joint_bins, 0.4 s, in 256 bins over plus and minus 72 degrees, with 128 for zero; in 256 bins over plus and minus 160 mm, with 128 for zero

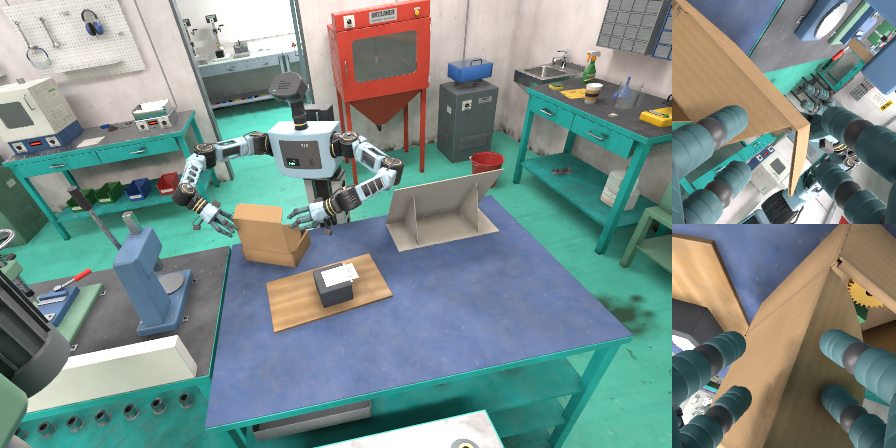R joints 104 34 -109 61 -31 74 -20, 581 -113 173, -7 69 -72, -82 -45 -35, 40, tips 18 -28 131, 19 27 131, -19 31 131, -19 -28 131. L joints 77 56 -67 79 -42 67 -24, 571 170 227, 16 -90 -42, 72 -18 67, 39, tips 18 28 131, 19 -28 131, -19 -28 131, -19 27 131. Torso joints 672. Base. Camera 1461 707 936, -74 -32 -58, -31 94 -13

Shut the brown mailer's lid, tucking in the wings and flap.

128 128 128 129 128 128 128 90 128 128 128 128 128 128 128 127 128 128 128 128 138 108 115 111 113 145 142 90 128 128 128 128 128 128 128 128 128 128 128 128 128 128 128 128
